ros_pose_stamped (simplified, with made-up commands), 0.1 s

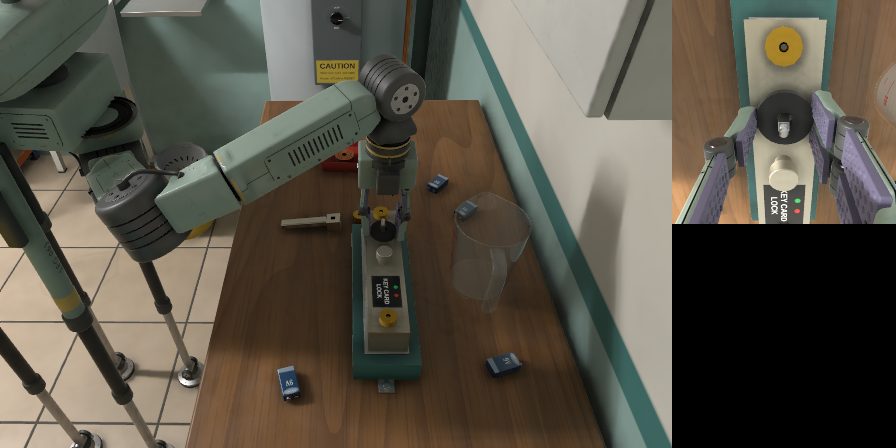R 735 -122 127, 0 0 -100, 100 8 0, 41. Base. Camera 730 -742 702, -9 73 -68, 99 10 -2
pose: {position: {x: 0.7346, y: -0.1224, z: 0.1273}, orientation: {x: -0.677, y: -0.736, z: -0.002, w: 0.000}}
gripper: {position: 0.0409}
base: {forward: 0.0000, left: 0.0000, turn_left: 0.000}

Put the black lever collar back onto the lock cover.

pose: {position: {x: 0.7346, y: -0.1224, z: 0.1223}, orientation: {x: -0.677, y: -0.736, z: -0.003, w: 0.000}}
gripper: {position: 0.0315}
